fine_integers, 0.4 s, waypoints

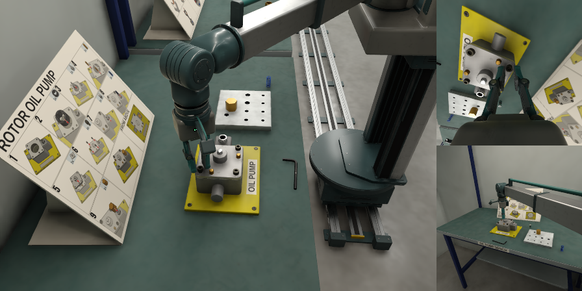R 616 800 950, -2 1 -100, 90 44 -1, 17. Base. Camera 504 1326 1477, 10 -74 -67, -99 -10 -3
61566,79953,94974,-16515,-26513,61,1687,0,0,0

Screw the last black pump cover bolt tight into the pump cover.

61890,80378,94976,-3158,-31077,-69,1685,-1,20,1
